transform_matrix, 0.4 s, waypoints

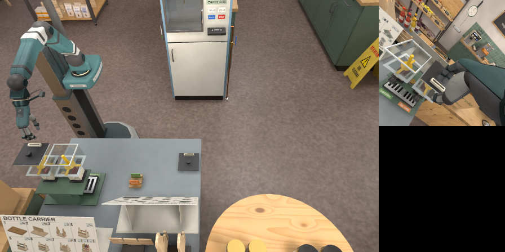R 104 -649 1182, 2 0 -100, 1 -100 0, 40, tips 15 20 125, 24 74 126, 6 75 125. Base. Camera 906 -1352 2067, -7 64 -76, 100 4 -5
matrix: 1.000 0.014 0.021 0.104 0.014 -1.000 -0.004 -0.649 0.021 0.004 -1.000 1.182; gripper: 0.040; thumb: 0.015 0.020 0.125; index: 0.024 0.074 0.126; middle: 0.006 0.075 0.125
base: 0.000 0.000 0.000

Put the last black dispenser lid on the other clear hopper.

matrix: 0.999 0.049 0.010 0.115 0.049 -0.999 0.001 -0.593 0.010 -0.001 -1.000 1.110; thumb: 0.015 0.019 0.125
